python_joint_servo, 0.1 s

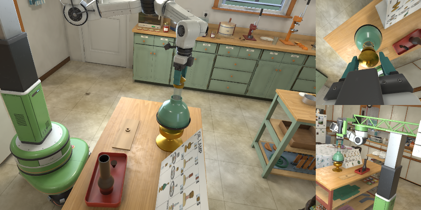R joints -13 103 107 68 -108 -79 -28, 874 -229 410, 1 0 -100, -40 -92 -1, 63. Torso joints 609. Base. Camera 783 -1097 840, 0 83 -56, 99 6 9
arm.servo_j([-0.219, 1.800, 1.871, 1.186, -1.893, -1.385, -0.494])
arm.gripper.move(0.063)
torso.move(0.609)
base.move(0.000, 0.000, 0.000)

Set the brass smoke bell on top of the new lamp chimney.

arm.servo_j([-0.219, 1.799, 1.871, 1.185, -1.893, -1.385, -0.493])
arm.gripper.move(0.074)
